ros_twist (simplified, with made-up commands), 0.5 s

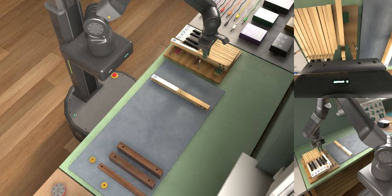R 532 242 90, 5 0 -100, 1 -100 0, 12. Base. Camera 918 -766 1258, -33 45 -83, 81 59 -1

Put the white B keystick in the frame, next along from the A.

twist: {linear: {x: 0.001, y: 0.000, z: -0.021}, angular: {x: 0.00, y: 0.00, z: 0.00}}
gripper: {position: 0.000}
cmd_vel: {linear: {x: 0.000, y: 0.000}, angular: {z: 0.000}}
